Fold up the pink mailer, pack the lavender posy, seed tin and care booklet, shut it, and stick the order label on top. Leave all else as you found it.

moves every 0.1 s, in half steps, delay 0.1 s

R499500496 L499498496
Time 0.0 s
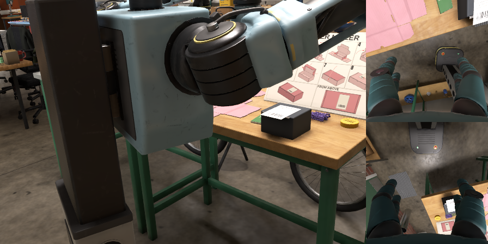C521 R533541451500600500455500589111t519434631i519566631m481566631r481434631e575498388 L512551545500600500545500411112t519566631i519434631m481434631r481566631e438516543

E490501
E465502
L499498498 E432505
R499498499 E405507
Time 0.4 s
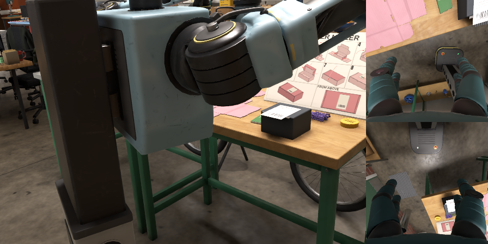C521 R533541451500600500455500589111t519434631i519566631m481566631r481434631e575498388 L512551545500600500545500411112t519566631i519434631m481434631r481566631e438516543

E396507
E409506
E440504
hold
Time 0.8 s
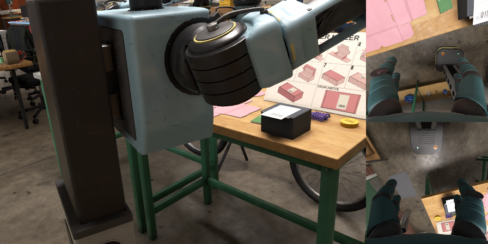C521 R533541451500600500455500589111t519434631i519566631m481566631r481434631e575498388 L512551545500600500545500411112t519566631i519434631m481434631r481566631e438516543

hold
hold
hold
hold
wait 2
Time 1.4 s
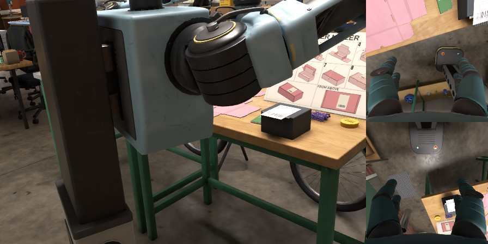C521 R533541451500600500455500589111t519434631i519566631m481566631r481434631e575498388 L512551545500600500545500411112t519566631i519434631m481434631r481566631e438516543

R499490496e500490500 L499488496e502488501
R499474496e500474500 L499472496e502472501
R499458496e500458500 L499456496e502456501
R499452497e500454500 L499452497e500452500
R499460497e500462500 L499460497e500460500
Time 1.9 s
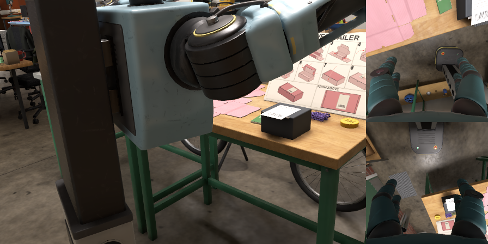C521 R533537451500600500455500589111t519434631i519566631m481566631r481434631e575493388 L512547545500600500545500411112t519566631i519434631m481434631r481566631e438511543

hold
hold
hold
hold
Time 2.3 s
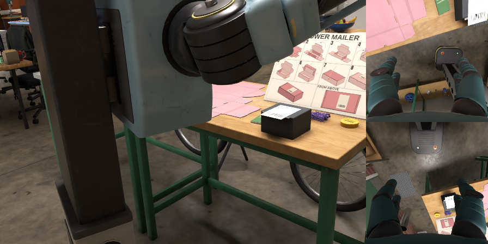C521 R533533451500600500455500589111t519434631i519566631m481566631r481434631e575490388 L512543545500600500545500411112t519566631i519434631m481434631r481566631e438508543

hold
Lt500501500i500499500m500499500r500501500
Lt500507497i500493497m500493497r500507497
Lt500517491i500483491m500483491r500517491
Lt500524485i500476485m500476485r500524485
Lt500521485i500478484m500478484r500522484
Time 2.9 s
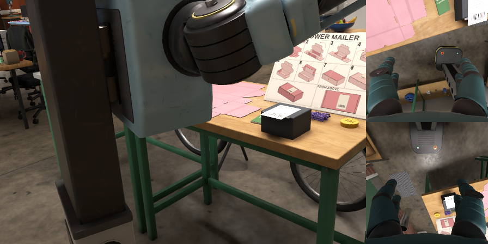C521 R533533451500600500455500589111t519434631i519566631m481566631r481434631e575490388 L512543545500600500545500411112t519577626i519424627m481424627r481576627e438508543

Lt500513489i500485488m500485488r500515488
hold
Lt500502498
hold
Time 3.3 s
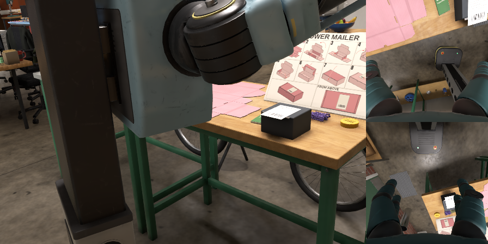C521 R533533451500600500455500589111t519434631i519566631m481566631r481434631e575490388 L512543545500600500545500411112t519594613i519406613m481406613r481594613e438508543

Rt500499499i500501499m500501499r500499499
Rt500492497i500508497m500508497r500492497
Rt500482491i500518491m500518491r500482491
Rt500476485i500524485m500524485r500476485
Rt500479485i500522484m500522484r500478484
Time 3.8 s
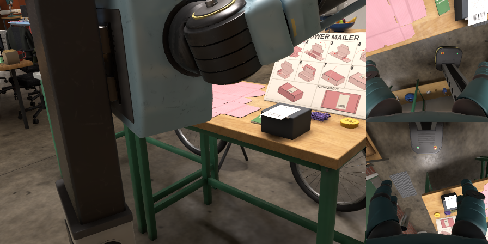C521 R533533451500600500455500589111t519418623i519580624m481580624r481420624e575490388 L512543545500600500545500411112t519595613i519406613m481406613r481594613e438508543

hold
hold
hold
hold
hold
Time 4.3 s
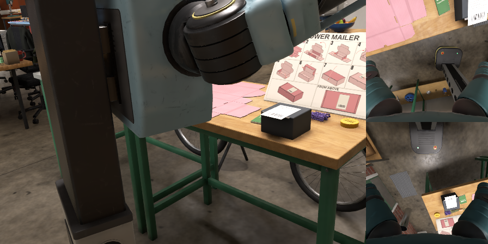C521 R533533451500600500455500589111t519405613i519593614m481593614r481407614e575490388 L512543545500600500545500411112t519595613i519406613m481406613r481594613e438508543

L502500494499498497500
L512502489497492495500
L524508481492484491500
L539510473487474487500
L553514463480466483500
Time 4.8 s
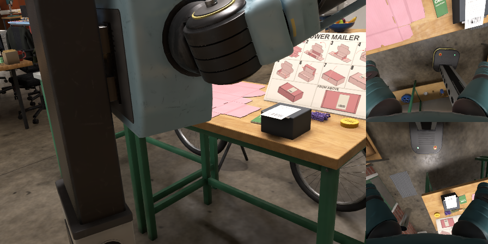C521 R533533451500600500455500589111t519405613i519593614m481593614r481407614e575490388 L515544543504600497551495414112t519595613i519406613m481406613r481594613e439507543

L566516455474456478500e513504506
L578518444466446476500e519506506
L588518433456436474500e523510508
L600514424445426475500e525514508
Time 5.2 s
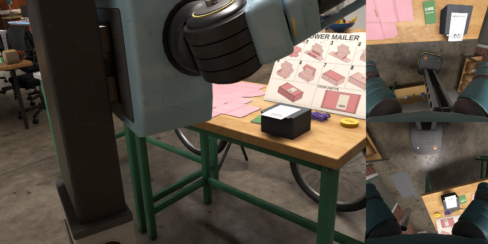C521 R533533451500600500455500589111t519405613i519593614m481593614r481407614e575490388 L527547535518597484571476433112t519595613i519406613m481406613r481594613e442508544

L609508415432416477500e525518508
L615502410418408481500e527526509
L620494408403402486500e531528508
L623486406389400492500e531536508
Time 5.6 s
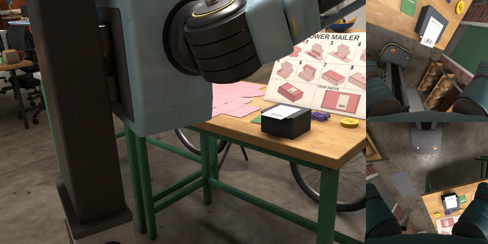C521 R533533451500600500455500589111t519405613i519593614m481593614r481407614e575490388 L546548521541582461586451488112t519595613i519406613m481406613r481595613e447511546

Re502504501 L623478405376402498500e536546506
L619472403365406505500e539558503
L615468410353412511500e542566501
L607468428342414516500e537582496
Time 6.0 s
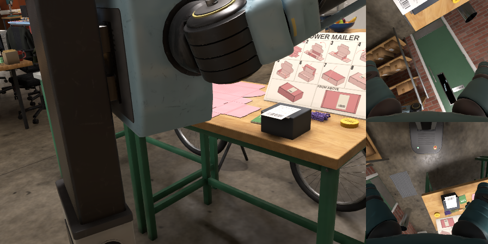C521 R533533451500600500455500589111t519405613i519593614m481593614r481407614e575490388 L566544506566549443574471561112t519595613i519406613m481406613r481595613e454518546

L598476459332414521500e533590490
L586488495324412527500e524604481
L575500523315412528500
L561510538310410524500
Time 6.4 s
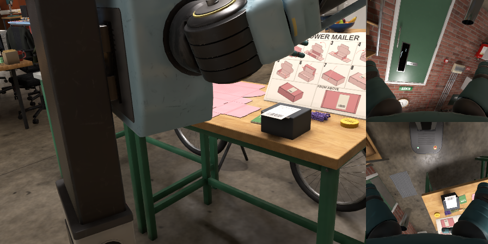C521 R533533451500600500455500589111t519405613i519593614m481593614r481407614e575490388 L582540502589508454536551578112t519595613i519406613m481406613r481595613e458532545

L542530544310408524500
L519560551317406529500
L491590558325406538500e508630420
L464606568332408542500
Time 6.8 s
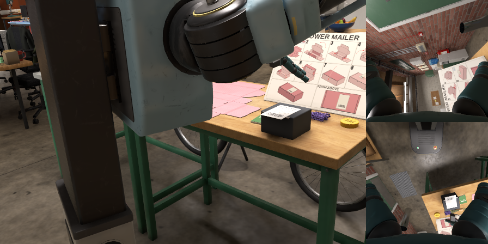C521 R533533451500600500455500589111t519405613i519593614m481593614r481407614e575490388 L587546511600499503501600503112t519595613i519406613m481406613r481595613e460553535

L443608576335408543500
L428598575345410540500e503554453
L419584563357412536500e508532469
L415568545373416533500e510518482
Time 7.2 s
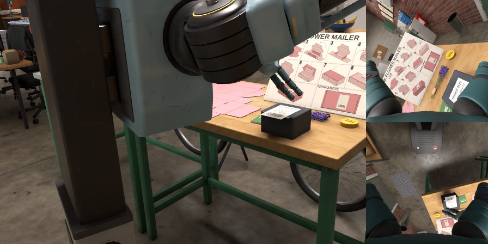C521 R533533451500600500455500589111t519405613i519593614m481593614r481407614e575490388 L578563524586539533500565424112t519595613i519406613m481406613r481595613e460563527

L413554525390422530500e513512487
L416542510406430529500e512510489
L422532499423440527500e511508491
L433524492439450524500e511506493
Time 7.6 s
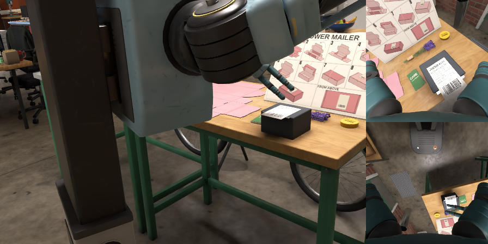C521 R533533451500600500455500589111t519405613i519594614m481594614r481406614e575490388 L564572528564569532529517406112t519595613i519406613m481406613r481595613e461565525

L444516490455462521500e510504495
L459510490469474517500e510502497
L475504494482484511500
hold
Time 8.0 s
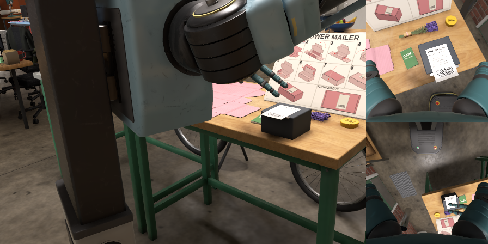C521 R533533451500600500455500589111t519405613i519594614m481594614r481406614e575490388 L556574526552581526544501410112t519595613i519406613m481406613r481595613e461565524

hold
L497498497
hold
hold
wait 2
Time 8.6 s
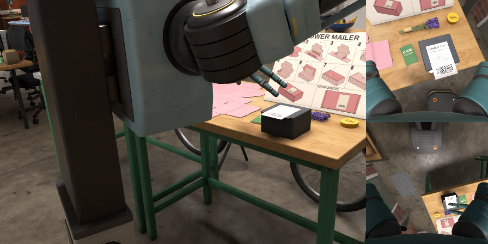C521 R533533451500600500455500589111t519405613i519594613m481594613r481406613e575490388 L556574526551582526545500411112t519595613i519406613m481406613r481595613e462566524

hold
L497498497
hold
hold
L499498497
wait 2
B500501500
B500505502
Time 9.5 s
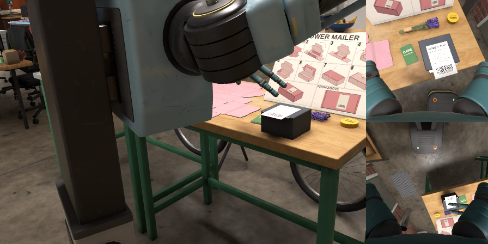C521 R533533451500600500455500589111t519405613i519594613m481594613r481406613e575490388 L556574526551582526545500411112t519595613i519406613m481406613r481595613e462566524

L499498497 B500512504
B499520507
B499528509
B499535512
